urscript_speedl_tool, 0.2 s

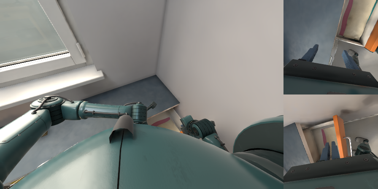R 249 590 217, 3 93 37, 43 32 -85, 8. L -17 538 245, -3 94 33, 41 31 -86, 79. Base. Head -8 52. Camera 1398, 0 79 61, 100 0 0

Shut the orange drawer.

speedl(in_tool([-0.019, 0.125, -0.001, 0.12, 0.01, 0.02]), a=5) # right
rq_move(255) # right
speedl(in_tool([-0.110, -0.100, -0.049, 0.08, 0.04, 0.08]), a=5) # left
rq_move(56) # left
set_base([0.000, 0.000, 0.00])
set_head([0.00, 0.00])
